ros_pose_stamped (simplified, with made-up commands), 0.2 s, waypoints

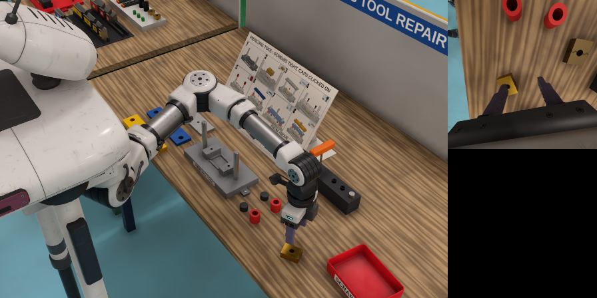R 639 -231 56, 0 0 -100, 92 38 1, 62. Base. Camera -26 -871 1140, 42 62 -66, 82 -57 -1
pose: {position: {x: 0.6393, y: -0.2311, z: 0.0558}, orientation: {x: 0.557, y: 0.831, z: 0.002, w: 0.002}}
gripper: {position: 0.0618}
base: {forward: 0.0000, left: 0.0000, turn_left: 0.000}

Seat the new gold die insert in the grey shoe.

pose: {position: {x: 0.6136, y: -0.2500, z: 0.0511}, orientation: {x: 0.517, y: 0.856, z: 0.001, w: 0.003}}
base: {forward: -0.0007, left: 0.0002, turn_left: 0.000}
